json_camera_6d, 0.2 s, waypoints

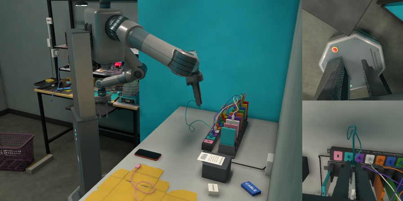R 268 12 1562, 22 95 23, 47 -31 82, 12. L -367 127 2173, 6 99 12, 97 -9 24, 40. Base. Camera 1605, 0 -94 -35
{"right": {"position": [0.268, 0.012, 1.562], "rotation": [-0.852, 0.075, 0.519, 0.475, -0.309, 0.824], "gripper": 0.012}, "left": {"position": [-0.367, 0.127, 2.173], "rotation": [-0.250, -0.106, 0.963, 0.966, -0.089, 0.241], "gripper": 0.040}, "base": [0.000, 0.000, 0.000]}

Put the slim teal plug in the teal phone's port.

{"right": {"position": [0.250, 0.011, 1.526], "rotation": [-0.652, -0.198, 0.732, 0.757, -0.231, 0.612], "gripper": 0.000}, "left": {"position": [-0.367, 0.127, 2.173], "rotation": [-0.239, -0.105, 0.965, 0.969, -0.093, 0.230], "gripper": 0.040}, "base": [0.000, 0.000, 0.001]}
